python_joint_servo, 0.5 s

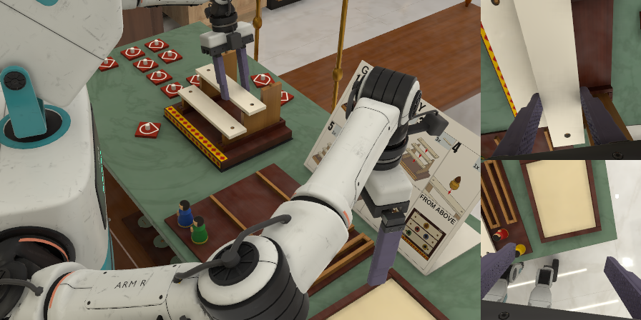R joints 121 30 -103 78 -65 98 -133, 507 -176 331, 0 0 -100, 0 -100 0, 128. L joints 108 71 -120 65 -64 78 -79, 480 532 134, 10 -24 -97, 93 38 0, 53. Torso joints 387. Base. Camera 205 -691 981, 17 74 -65, 97 -23 0
right.servo_j([2.106, 0.526, -1.804, 1.367, -1.131, 1.709, -2.325])
right.gripper.move(0.128)
left.servo_j([1.880, 1.242, -2.087, 1.128, -1.124, 1.359, -1.385])
left.gripper.move(0.053)
torso.move(0.387)
base.move(0.000, 0.000, 0.000)

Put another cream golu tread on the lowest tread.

left.servo_j([1.866, 1.239, -2.086, 1.121, -1.118, 1.348, -1.393])
left.gripper.move(0.064)
